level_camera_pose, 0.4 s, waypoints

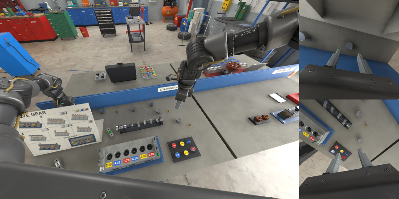R 163 431 355, 0 100 0, 39 0 92, 53. L -604 637 455, 0 100 -1, -97 0 -23, 52. Base. Camera 735, 0 75 66, 100 0 0
R541608339500600500539500592053 L349659364500600499403500477052 B500500500

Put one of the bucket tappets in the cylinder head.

R545623342500600500587500550053 L349672363500600500403500478052
